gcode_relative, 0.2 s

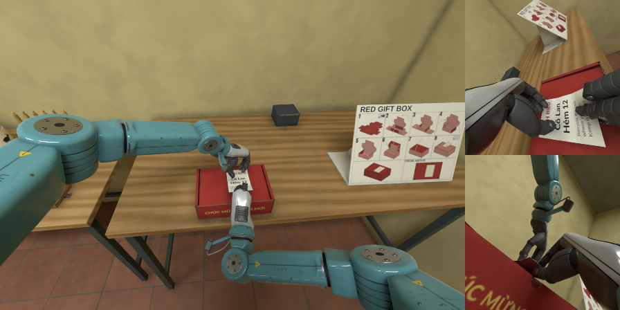R 526 28 100, 90 2 -44, 45 -4 89, 0, tips 16 39 124, 17 50 125, 6 44 64. L 603 44 94, 0 0 -100, -73 68 0, 27, tips 15 -24 124, 21 -66 125, 4 -66 125. Base. Head 7 43. Camera 148 10 592, 73 9 -68, 12 -99 0

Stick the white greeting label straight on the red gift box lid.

T2 G91 G1 X0.1 Y-0.2 Z-0.4 A0.0 B0.0 C0.0 S23.0
T2 M100 (thumb) 0.0 -4.2 -1.3
T2 M100 (index) 0.0 2.9 -0.6
T2 M100 (middle) -0.5 2.0 -1.3
